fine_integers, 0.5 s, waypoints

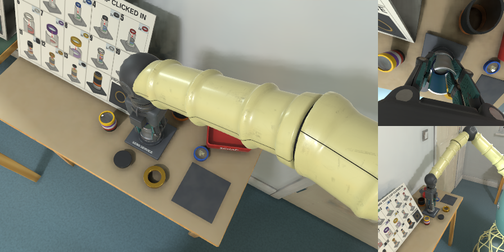R 696 64 797, 0 -1 -100, -21 -98 1, 39. Camera 429 -64 1460, 41 4 -91, 26 -96 8
69559,6394,79678,31177,-3387,-67,3886

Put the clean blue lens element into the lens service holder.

69600,6393,79398,31213,-3394,-87,5604
